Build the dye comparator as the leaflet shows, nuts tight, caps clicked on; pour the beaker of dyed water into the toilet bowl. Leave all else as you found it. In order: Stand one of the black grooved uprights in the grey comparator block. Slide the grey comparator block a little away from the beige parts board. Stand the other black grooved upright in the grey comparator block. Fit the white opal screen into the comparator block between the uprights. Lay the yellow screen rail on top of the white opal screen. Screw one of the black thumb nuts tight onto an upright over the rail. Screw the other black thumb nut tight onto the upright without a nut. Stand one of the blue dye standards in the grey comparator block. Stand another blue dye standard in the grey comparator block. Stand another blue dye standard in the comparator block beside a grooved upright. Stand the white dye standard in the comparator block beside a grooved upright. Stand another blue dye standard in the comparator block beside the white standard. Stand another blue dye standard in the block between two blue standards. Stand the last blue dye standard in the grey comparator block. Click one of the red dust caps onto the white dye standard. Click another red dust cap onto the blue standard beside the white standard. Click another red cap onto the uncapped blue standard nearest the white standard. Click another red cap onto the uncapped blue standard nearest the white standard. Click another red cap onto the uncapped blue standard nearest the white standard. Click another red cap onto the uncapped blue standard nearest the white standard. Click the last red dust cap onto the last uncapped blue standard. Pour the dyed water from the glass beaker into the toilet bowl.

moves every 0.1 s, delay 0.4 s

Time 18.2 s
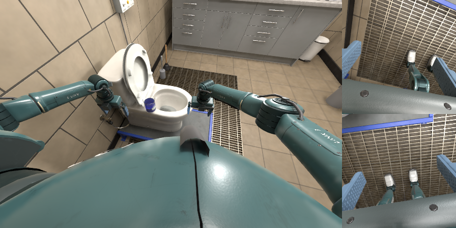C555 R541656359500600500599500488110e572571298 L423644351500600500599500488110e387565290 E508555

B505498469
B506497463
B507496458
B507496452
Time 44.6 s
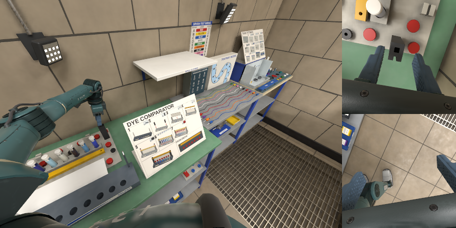C540 R601645250509594533597500474110e601566162 L396624379483598488442500581044e403561311 E515540

L500519501
L500518500
L500511500
hold
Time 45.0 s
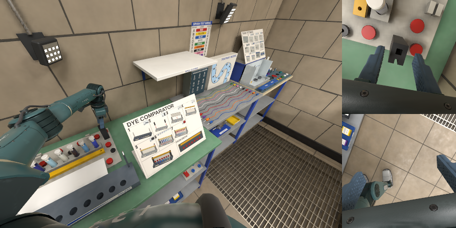C540 R601645250509594533597500474110e601566162 L397631379484598487437500578044e407563312 E515540

hold
L500500500500500500460
L500500500500500500460
L500500500500500500460
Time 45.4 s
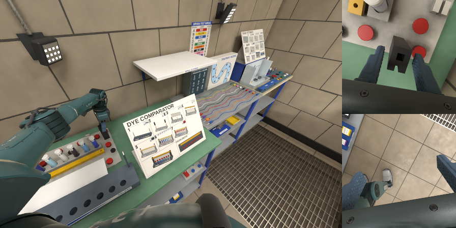C540 R601645250509594533597500474110e602566162 L397637379484598487436500577044e410565314 E515540

hold
hold
hold
hold
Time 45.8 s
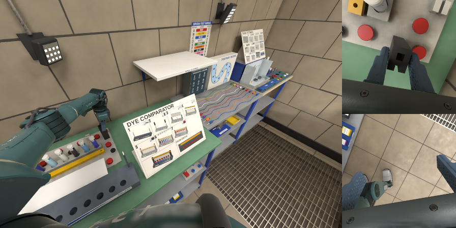C540 R601645250509594533597500474110e602566162 L397637379484598487436500577026e410565314 E515540

hold
L499484500
L499467499
L498455492
L496453484
L493455472499501500500
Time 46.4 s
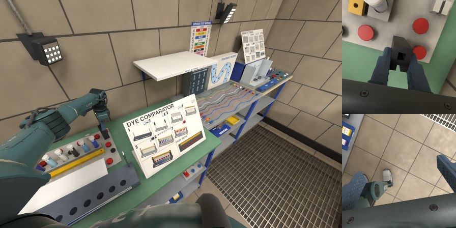C540 R601645250509594533597500474110e601566162 L397637379484598486436500577024e410565314 E515540

L492462463499502499500
L490468456
L489470453499501499500
L489471453499501499500
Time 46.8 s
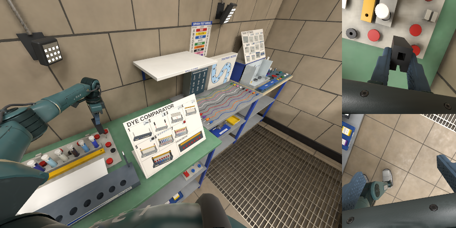C540 R601645250509594533597500474110e602566162 L396619375483598487437499577024e400560309 E515540

L489471453499502500500
L489471453
L489473452499501499500
L489475451499502499500
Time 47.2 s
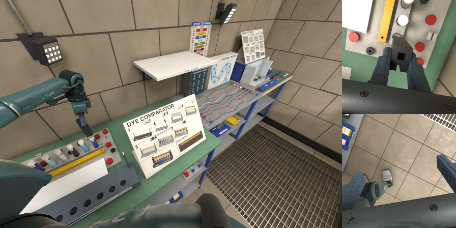C540 R601645250509594533597500474110e602566162 L392605357483598488439499579024e383552294 E515540

L489478450
L489482448499502499500
L488486447e496471444
L488490446500502499500e501475442
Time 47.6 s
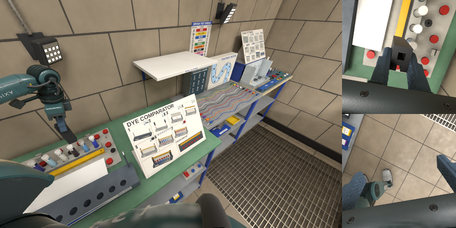C540 R601645250509594533597500474110e602566162 L387593338483598488441499581024e373542276 E515540

L489495446
L489500445499502500500
L489505446499502500500
L489509447500502499500e519488445
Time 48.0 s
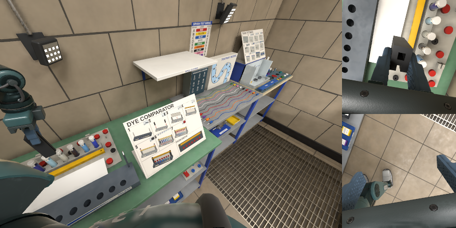C540 R601645250509594533597500474110e602566162 L383586317483598489443499582024e369529254 E515540

L490512448e522493447
L491515452500502500500e523494454
L493516458e521497464
L496510475
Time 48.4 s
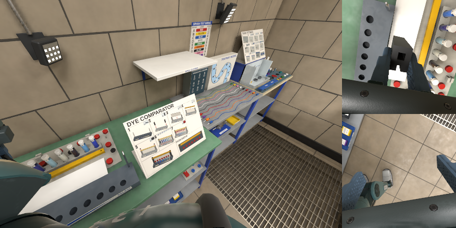C540 R601645250509594533597500474110e602566162 L378586297482598489445499584024e374520231 E515540

L498504491
hold
hold
L492497505
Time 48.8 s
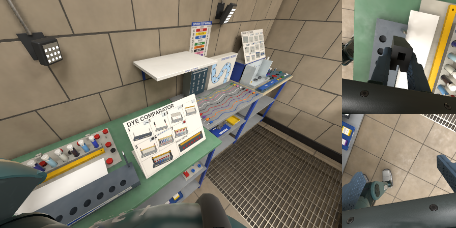C540 R601645250509594533597500474110e601566162 L374593275482598490447499585024e383517211 E515540

L485496508499499500500
L485499509
L490503506499499501500
L495506503
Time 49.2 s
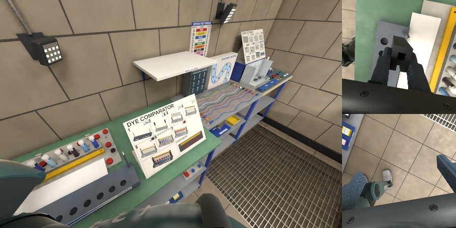C540 R601645250509594533597500474110e602566162 L374594274482598489447500585024e384517209 E515540

L498508500
L500512500
L500516500
L501518500
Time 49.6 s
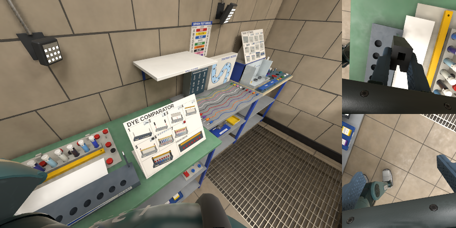C540 R601645250509594533597500474110e602566162 L369594278482598488446500584024e382517213 E515540

L500516500e496507504
L500510500
hold
hold
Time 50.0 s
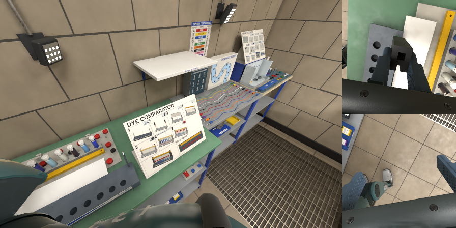C540 R601645250509594533597500474110e602566162 L368600278481597488446500584024e380518214 E515540

hold
L501512500
L501524500
L501532501
L501534500e492511512
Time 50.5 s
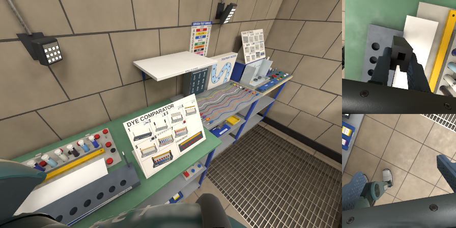C540 R601645250509594533597500474110e602566162 L368603278481597488446500584024e379520216 E515540

L501533500
L501530500
L501522500
L501516500
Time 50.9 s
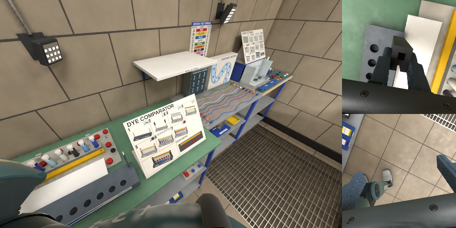C540 R601645250509594533597500474110e602566162 L368611278481597488446500584024e377521219 E515540

L501511500
L501509500
hold
hold
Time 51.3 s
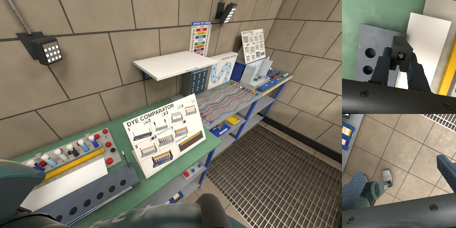C540 R601645250509594533597500474110e602565162 L368624278481597488446500584024e374525224 E515540

hold
L501500500500500499520
hold
hold
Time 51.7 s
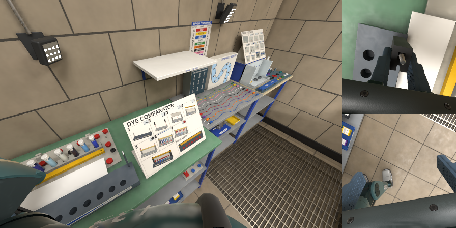C540 R601645250509594533597500474110e602565162 L368627278481597488446500584024e373526227 E515540

hold
L499497500
L499485500e503497492
L500471501e507493484
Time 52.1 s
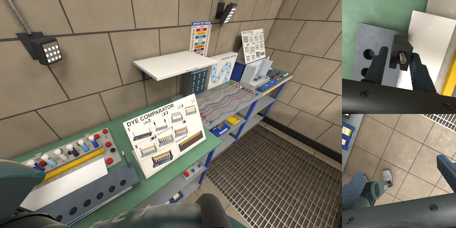C540 R601645250509594533597500474110e602565162 L369628278482598488446500584039e373526227 E515540

L501460501500501500500e510489481
L503459502500504500540e510488484
L510480510501514498540e503494495
L517506518501525497540e495503509
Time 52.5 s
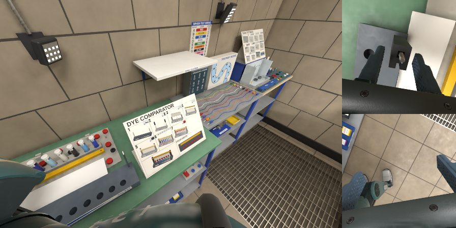C540 R601645250509594533597500474110e602566162 L368626278482598488446500584044e374526225 E515540

L522520522501530496540e491509519
L523521523501531496540e490510521
L523521523501531495534
L522520524500531495500
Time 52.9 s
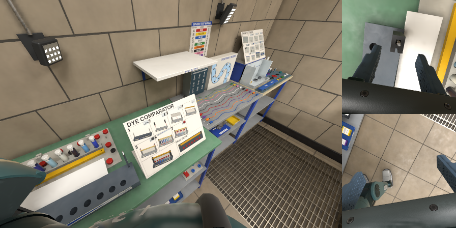C540 R601646250509594533597500474110e601566162 L370612279482598491453500588058e377522219 E515540

L522520523500530495500
L523520523500530496500
L523520522499530496500e494514533
L523519522498531496500e495515533
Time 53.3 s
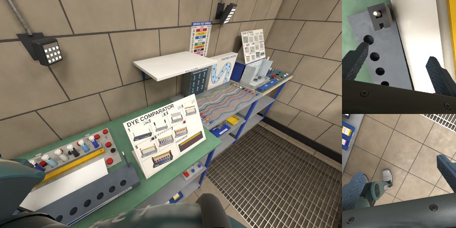C540 R601645250509594533597500474110e602566162 L379620289485599499496500600094e373526228 E515540

L522519523498531496500
L522519522498530496500
L522520522497530497500
L521518521497528497500
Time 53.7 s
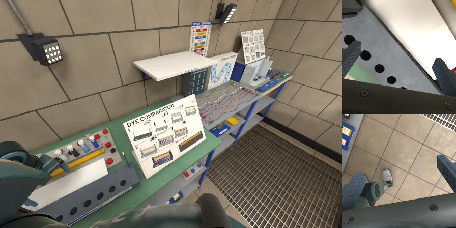C540 R601645250509594533597500474110e602566162 L387628297491600503533500594110e370530241 E515540

L513511513498518498500
hold
L500500500
hold
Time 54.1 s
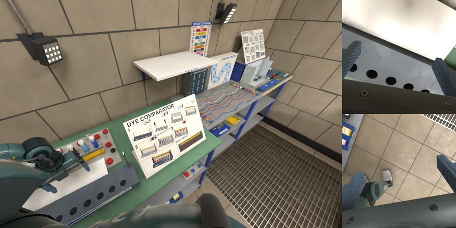C540 R601645250509594533597500474110e602566162 L398637308498600501575501566110e369536257 E515540

L500502500
L501511499
L501520498
L500524498501500500500
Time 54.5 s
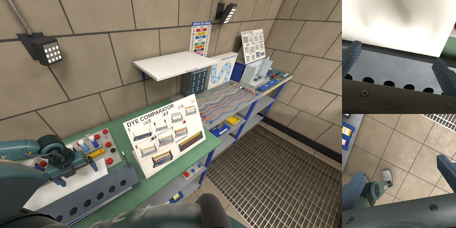C540 R601645250509594533597500474110e602566162 L401640311500600499584500554110e369539262 E515540

L501523498
L503515495
L506508491
L508502488
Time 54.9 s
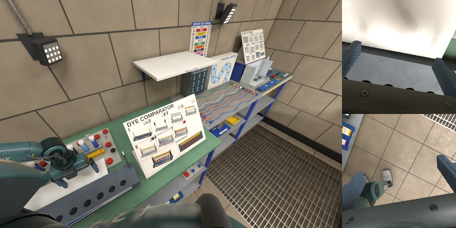C540 R601645250509594533597500474110e602566162 L402644311500600499584500554110e370540265 E515540

L509501486
L512500481
L517500474
L521500467
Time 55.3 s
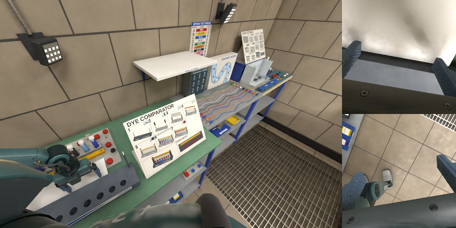C540 R601645250509594533597500474110e602566162 L403651309500600500584500554110e371542268 E515540

L520500468
L514500477
hold
hold
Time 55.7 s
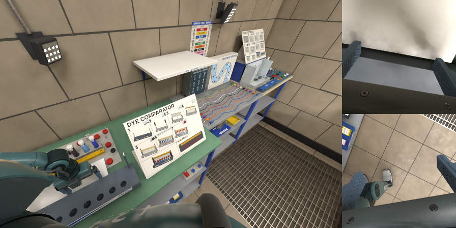C540 R601645249509594533597499474110e602566161 L405651306498600503584500554110e371541266 E515540

hold
L503500495
L499497502
L497484505
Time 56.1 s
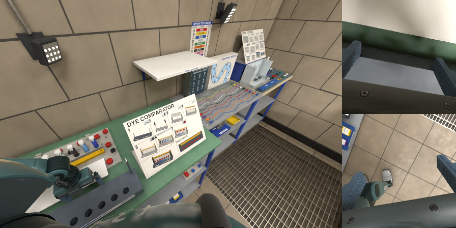C540 R601645249509594533597500474110e602566161 L409651300498600503584500554110e371541266 E515540

L492469507499498500460e495489477
L476467503501490501460
L459472499503481502460
L448476496504476504460
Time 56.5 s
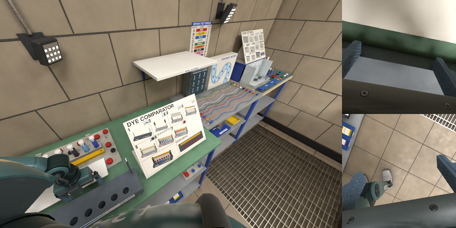C540 R601645250509594533597500474110e602566162 L408650301500600501584500554110e370541267 E515540

L446478495504475504460
L446479496504475505463e503487465
L445480498503475505500e503492470
L444481501503474506500e503496481
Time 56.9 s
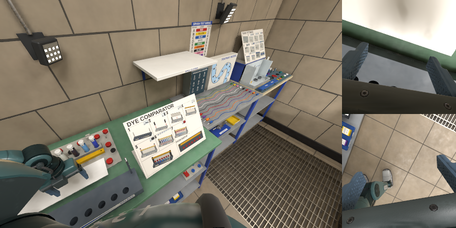C540 R601645250509594533597500474110e602566162 L399639302498600502576500565090e369534254 E515540

L443483503502474506500e502498491
L442486507501474506500e500501500
L443488511501475507500e498505509
L444490515501475507500e497507517
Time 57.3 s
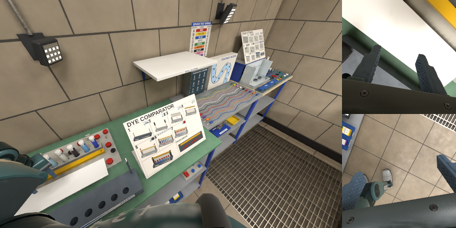C540 R601646250509594533597500474110e602566162 L373629301489599506544500590050e370529240 E515540

L444492517500474507500e496511525
L444494520499475507500
L446495522499476507500
L447496522499476507500
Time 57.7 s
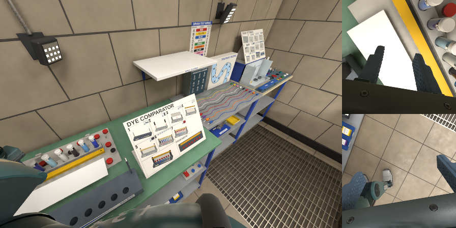C540 R601645250509594533597500474110e602565162 L352623303480598502513500599044e370529239 E515540

L449497521498476507500
L459505517497477506500
L470515513497479506500
L483514508498486505500
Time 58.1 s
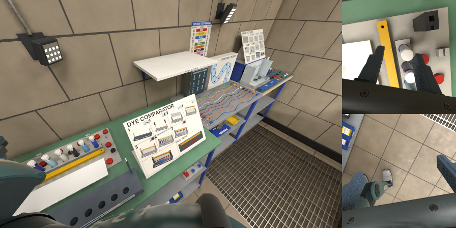C540 R601645250509594533597500474110e602566162 L327620312472596492472500596044e369534252 E515540

L493506503
L498501500500499501500
hold
hold
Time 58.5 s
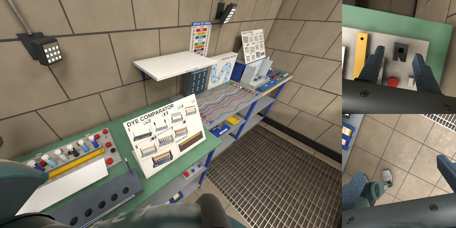C540 R601645250509594533597500474110e602566162 L313622317470593480446501584044e372544274 E515540

L500500500
hold
L500503499
L500514499499501502500
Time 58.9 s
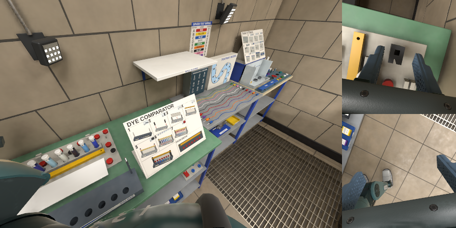C540 R601645250509594533597500474110e602566162 L311624318470593478441500581044e374546278 E515540

L500522499498501502500
L500524499498501502500
L500522499
L500521500
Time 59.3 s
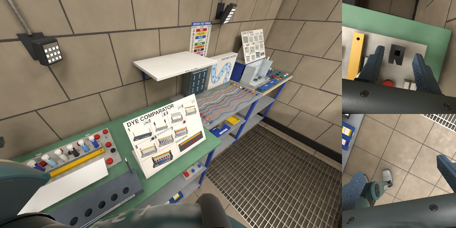C540 R601645250509594533597500474110e602566162 L311624318470593478441500581044e374546278 E515540

L500517500
L500510500
L500503500
hold
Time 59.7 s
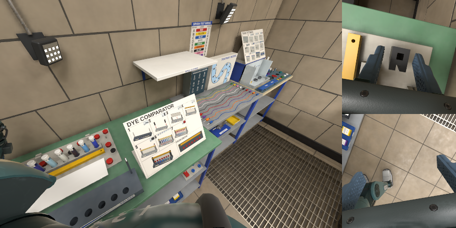C540 R601645250509594533597500474110e602566162 L311635317467591476442500581044e376551282 E515540

L501500501500500500460
L500500500500500500460
L500500500500500500461
hold
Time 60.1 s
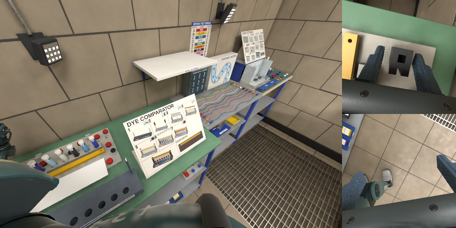C540 R601645250509594533597500474110e602566162 L311638317467591476442500582044e378555285 E515540

hold
hold
hold
hold
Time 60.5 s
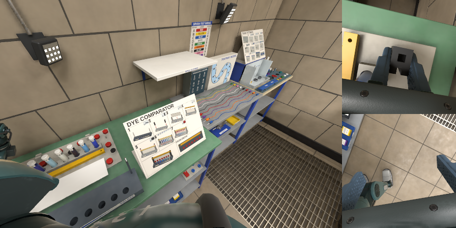C540 R601645250509594533597500474110e602566162 L311638317467591476442500581024e378555285 E515540

L500483500
L501465500
L505451499500498500500
L511449498500496500500
L522451498500492500500
L533458496500489499500
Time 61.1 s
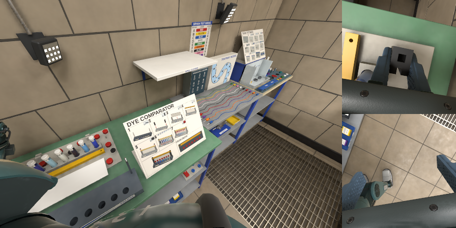C540 R601645250509594533597500474110e602566162 L311634317466591476442500582024e378553283 E515540

L544469495500485500500
L552482494500482500500e495495482
L557495494499480500500e497500488
L559503494499480499500
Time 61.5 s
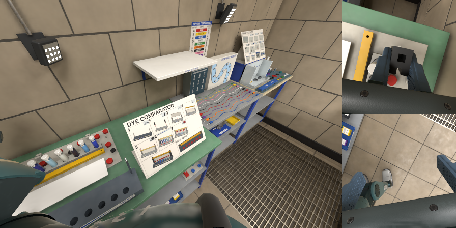C540 R601645250509594533597500474110e602566162 L317614317468591474436499577024e372542271 E515540

L560508494499480499500
L560509494500480499500
L560507494500480499500
L560505495500479499500
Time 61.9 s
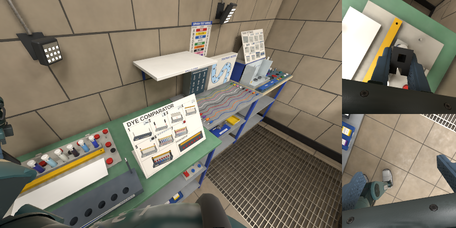C540 R601645250509594533597500474110e602566162 L338607315475591467419499559024e369539262 E515540

L560504496499479499500
L561503496499480499500
L561502496499480499500
L561501497500480499500
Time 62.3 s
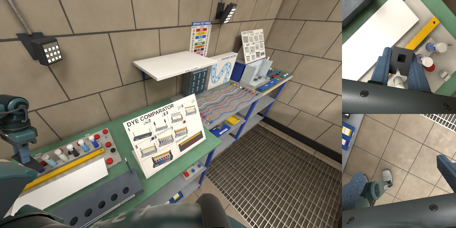C540 R601645250509594533597500474110e602566162 L363610313485591462406499534024e369539261 E515540

L561500498500480499500
L561499498500480499500
L560498498499480499500
L560498499499480499500
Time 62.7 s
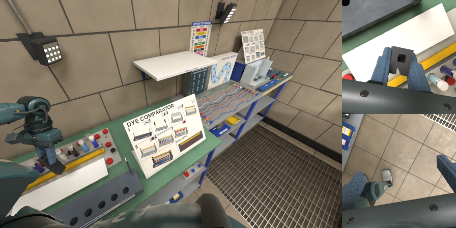C540 R601645250509594533597500474110e602566162 L387611311497591460400499507024e370539264 E515540

L560498499499480499500
L560497499500480500500
L559496500500480500500
L559496500500480499500e509504525
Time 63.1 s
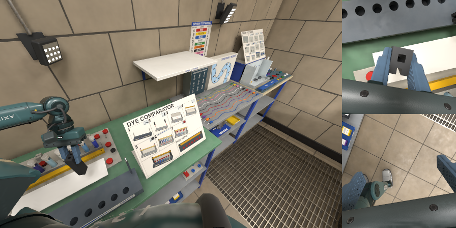C540 R601645250509594533597500474110e602566162 L411610311508591460402500479024e371540269 E515540

L559495500500480499500e512504527
L559495500500480500500e514503529
L558495500500480500500
L558495501500480500500
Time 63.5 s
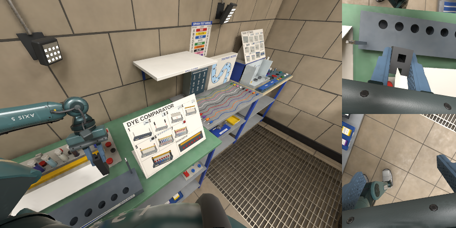C540 R601645250509594533597500474110e602566162 L436609311519591464412499452024e374543277 E515540

L558495501500480499500
L558494502500481499500
L558494501500481500500
L557494502500480500500e538502536
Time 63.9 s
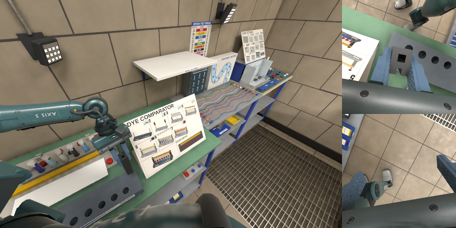C540 R601645250509594533597500474110e602566162 L460607311528592471429500429024e379545289 E515540

L556494502501480500500
L552494502501482500500
L533496501500488499500
L513498501
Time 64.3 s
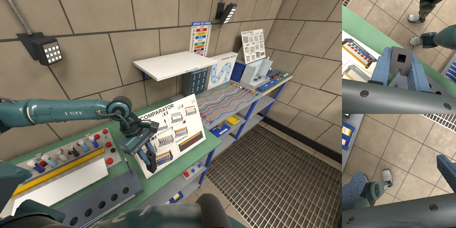C540 R601645250509594533597500474110e602566162 L485605311535591480451499413024e391547304 E515540

hold
hold
B500500501
B501499506
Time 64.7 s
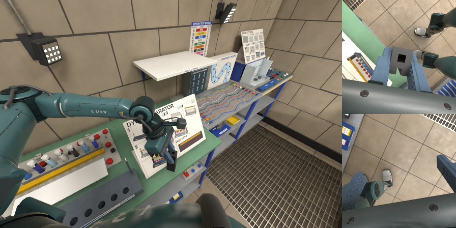C540 R601645250509594533597500474110e601566162 L502603312539591488470500405024e406548315 E515540

B502497515
B503495526
B504493537
B505491548
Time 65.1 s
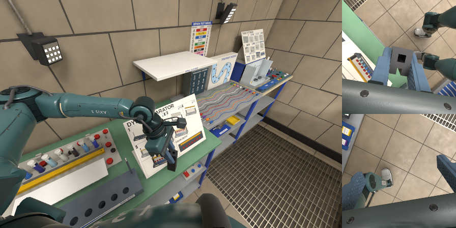C540 R601645250509594533597500474110e601566162 L502603312539591488471500404024e406548316 E515540

B506490557
B507489565
B508487571
B509486577
